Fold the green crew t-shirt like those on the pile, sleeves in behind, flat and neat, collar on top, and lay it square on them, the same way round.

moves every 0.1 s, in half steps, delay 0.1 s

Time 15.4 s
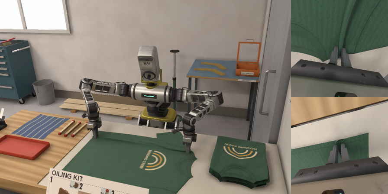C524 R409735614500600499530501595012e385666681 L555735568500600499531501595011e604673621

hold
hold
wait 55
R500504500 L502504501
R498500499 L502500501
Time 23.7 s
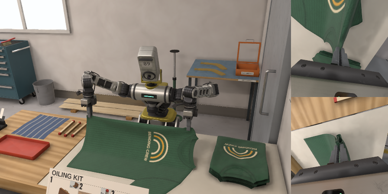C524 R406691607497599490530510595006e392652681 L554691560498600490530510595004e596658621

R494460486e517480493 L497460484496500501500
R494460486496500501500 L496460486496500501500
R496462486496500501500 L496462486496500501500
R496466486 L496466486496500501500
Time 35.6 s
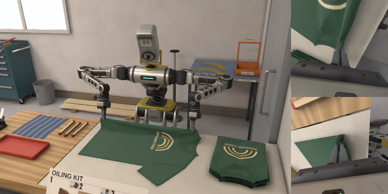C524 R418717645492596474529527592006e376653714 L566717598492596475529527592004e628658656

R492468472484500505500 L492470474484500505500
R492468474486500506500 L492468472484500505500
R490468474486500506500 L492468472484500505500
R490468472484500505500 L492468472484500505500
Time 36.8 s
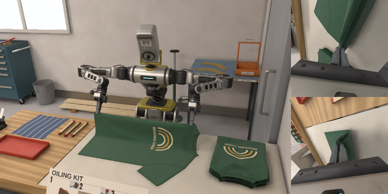C524 R413698629483581445525558578006e376651715 L560697582483582445525558578004e628658655

R495488490 L497488489493500502500
R496492492496500501500 L500492494496500501500
L499496497
hold
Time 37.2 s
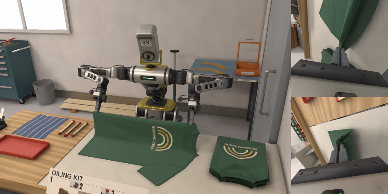C524 R412695627482579441524562575006e376651715 L560695580482579442524561575004e628658655

hold
hold
hold
hold
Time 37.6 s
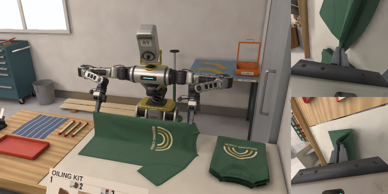C524 R412695627482579441524562575006e376651715 L560695580482579442524561575004e628658655

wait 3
R499502502 L502502501
R501504503502502501500 L501504503
R503508505 L501508504503498499500
R503510505504500499500 L503510505504498499500
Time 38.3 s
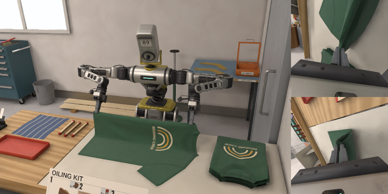C524 R412696627481579442524561575006e376651715 L560696580482579442524561575004e628658655

R500514506507500498500 L503514505504500499500
R501516509507500498500 L504516508505500497500
R503518511507500498500 L505518510507500498500
R505520512507500498500 L504520514509500499500
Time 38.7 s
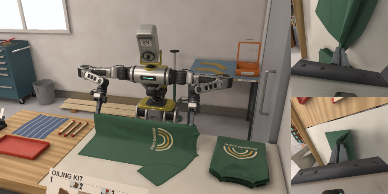C524 R412699629483582445525557578006e376651714 L560699581483582445525558578004e628658655

R504522514509500499500 L506524514509500497500
R505524516509500497500 L505526516509500497500
R505524518509500497500 L505524516509500497500
R507524519511500497500 L507524519509500497500
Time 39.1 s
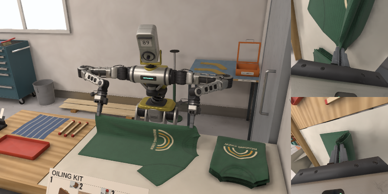C524 R413704632484586451526552581006e376652714 L561704585484586451526552582004e628658655

R507524519511500497500e502494494 L507524519509500497500
R507524519511500497500 L507524519511500497500
R506520521509500497500 L506522521511500497500
R505522523509500497495 L508520521509500497500
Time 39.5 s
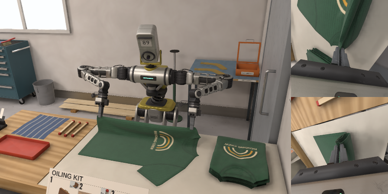C524 R415709636486590458527544585006e376651713 L563709589486589458527545585004e628658656

R505520523509500497500 L507520523509500497500
R507520523511500497500 L507520523509500497500
R509518524511500497500 L507520523510500495500
R509518524509500497500 L509518524512500495500
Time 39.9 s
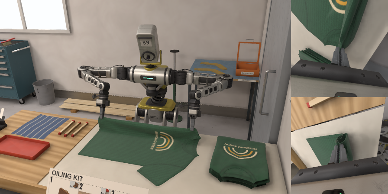C524 R416713641488593465528537588004e376652714 L564713594488592464528538588004e628658657

R508518526509500497500 L508516526511500497500e499508508
R508518528511500497500 L508516526509500497500e501512511
R507518525511500497500 L508518526509500497500e501508509
R507518523509500497500 L508518526511500497500e502500507
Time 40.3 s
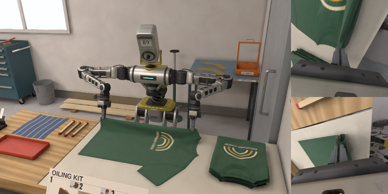C524 R418717646490595472529530591004e376653715 L566717599491595471529530591004e628659658

R507518523509500497500 L508518526511500497500
R507518523512500495500 L508518526512500495500
R507518525514500496500 L508520526512500495500
R508518526514500496500 L508518526512500495500
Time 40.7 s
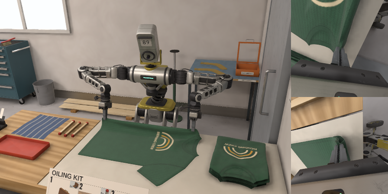C524 R420721651493598479529522593004e376653715 L568721605493598479529522593004e629659660

R508518526511500497500 L508518526512500495500
R508518526511500497500 L509518524512500495500
R508518526512500495500 L509520524512500495500
R507518525512500495500 L508518521512500495500
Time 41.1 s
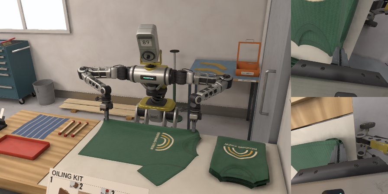C524 R422725657495599488530513595004e376654715 L570725610496599488530513595004e629659660

R506518521509500497500 L507518519509500497500
R505518516507500498500 L504518514507498498500
R503516511506500500500 L503518511507498498500
R502516507504502499500 L503516509
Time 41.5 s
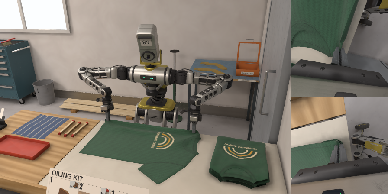C524 R423729661498600494530506595004e376655714 L571729614498600494529506595004e629659659

R503514505 L502512507503500499500
R503510505503500499500 L503510505503500499500
R501508504 L501508503
R499506502 L502506501
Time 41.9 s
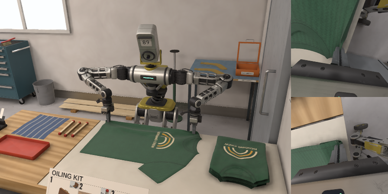C524 R423732662498600496530504595004e376655713 L571732615499600496530504595004e628658658

hold
hold
hold
R499500502500500500510 L500500500500500500510
R499500502500500500508 L500500500500500500508
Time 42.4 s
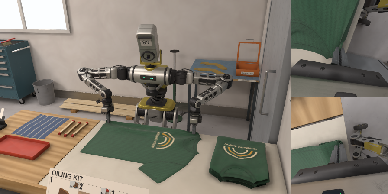C524 R423732662498600497530504595004e376656713 L571732615499600496530504595004e628658658

hold
hold
R501500498500500500508 L500500500500500500508
hold
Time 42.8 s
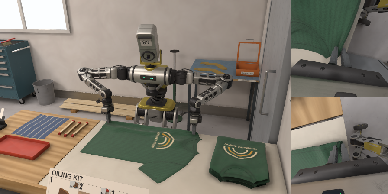C524 R423732663498600497530504595013e376656714 L571732615499600496530504595012e628658658

R500500500
hold
R500498500
R500492500 L500492500
R500482500500500500504 L500482500500500500504
R500472500 L500472500
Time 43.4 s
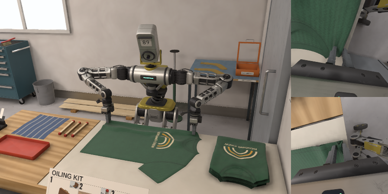C524 R423731662498600497530504595020e376655714 L571732615499600496530504595020e628658658

R499466496502500501505 L501466498500500500504
R499460491 L497460495
R497460491 L498460493
R497476495 L499474496
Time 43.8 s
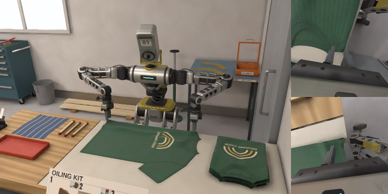C524 R423724662498600497531503595028e376654714 L571724615499600496530504595028e629659660

hold
R500500500
hold
hold
R501500498 L498500499
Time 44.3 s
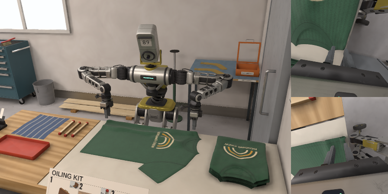C524 R423721661498600497530503595028e376653715 L571721614499600496530504595028e629659660

R498496493 L496496492
R496490486500500500503 L495490484502500501503
R492484474 L490484472
R489480463501500498503 L488482460501502498506
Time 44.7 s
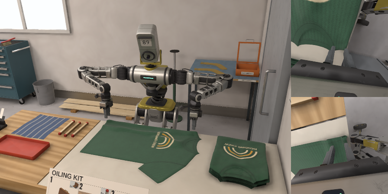C524 R422720659498600497530503595031e376653714 L570720612499600497530503595031e628658658

R483478448 L482478450503502499500
R482478439501500498503e501478458 L479476441503500499503
R479480434503500499500 L478480436503500499500
R479484434503500499503 L480486437503500499504
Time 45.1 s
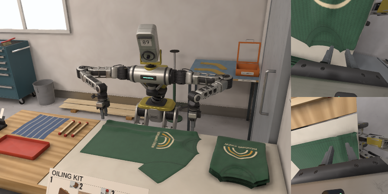C524 R419715648499600498531502595038e376650707 L566715601500600499530501595037e625655646

R479490434 L480490437
R479494434501500498504 L479494434500500500503e465480447
R481502435 L479500434e462476448
R481506435500500500503 L481506435500500500503e463482452
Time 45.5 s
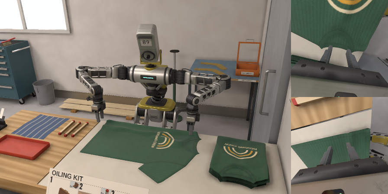C524 R414713633501600500531500595045e377647696 L562713587500600500530500595044e618651634

R481510435e513494452 L480512437e462492454
R480516437498500499503e516494450 L480518437500500500503
R480524437e515506452 L480522437
R480530437e518512449 L482528438
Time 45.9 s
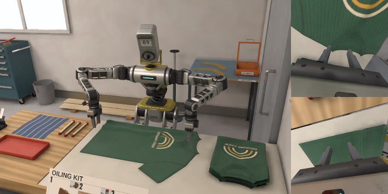C524 R410716620501600500531500595051e380646685 L558716573500600501530499595050e609648624

R480534437 L482534439
R481536441 L483538442
R485534449 L485534449
R488530458499498502500 L488530458
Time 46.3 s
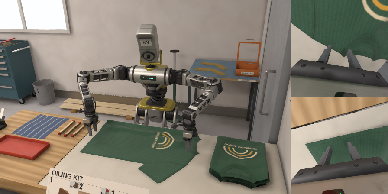C524 R406723607501600500531500595051e384650675 L554724560500600501530499595050e599650615

R493524470 L493524470
R493516481 L495516482
R497508491 L497508491
hold
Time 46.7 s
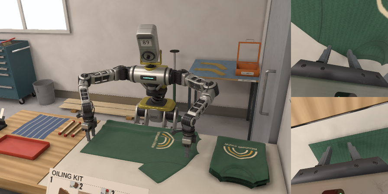C524 R404728601500600500530500595051e388653668 L552728555500600501530499595050e593653610

hold
hold
R500506500 L500506500
R501512498500502500500 L500512500
R503518499 L499518502
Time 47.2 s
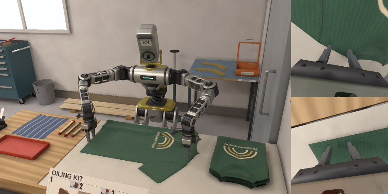C524 R405729601500600500530500595051e388653668 L552729554500600501530499595050e593653610

R503520499 L497520501498502499500
R502520501 L497520501
R502516501 L497514501
R503510499 L499508502
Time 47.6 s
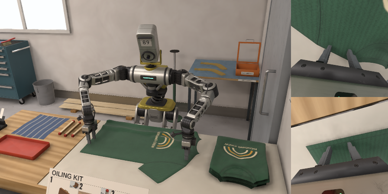C524 R405733600500600500531500595051e389655667 L552733555501600500531500595050e592654610

hold
hold
hold
R500500500 L500502500
R500504500 L500504500
